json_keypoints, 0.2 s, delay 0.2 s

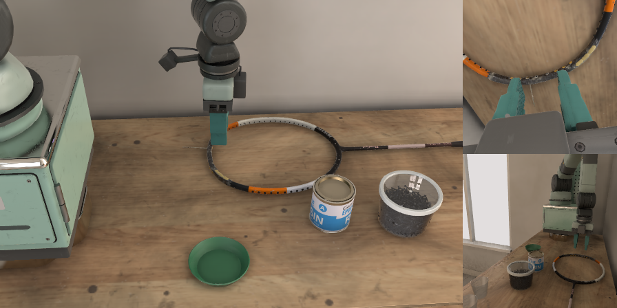R 316 150 66, 0 -1 -100, -9 -100 1, 40. Camera 289 -619 642, 5 77 -64, 100 -6 0
{"arm": {"points": [316.1, 150.4, 185.9, 318.4, 179.6, 65.7, 312.8, 119.6, 66.2]}}

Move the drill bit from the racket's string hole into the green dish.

{"arm": {"points": [286.7, 177.9, 170.2, 290.6, 207.4, 50.1, 282.5, 147.7, 50.3]}}
